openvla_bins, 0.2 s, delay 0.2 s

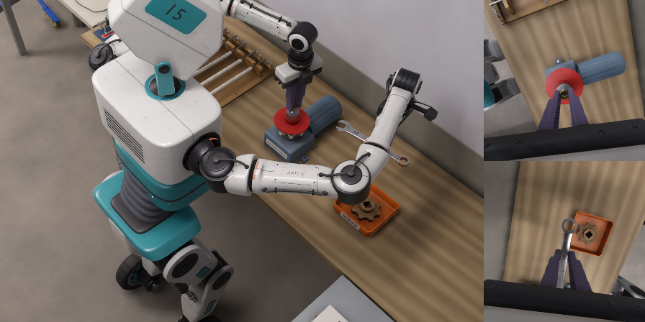R 396 -37 1680, -3 60 80, -64 60 -48, 19. L 152 -165 1753, -2 60 80, 84 -42 34, 18. Base. Camera 1495, 2 -60 -80

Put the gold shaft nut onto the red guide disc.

128 128 128 128 128 128 1 128 131 132 128 128 128 0 128 128 128
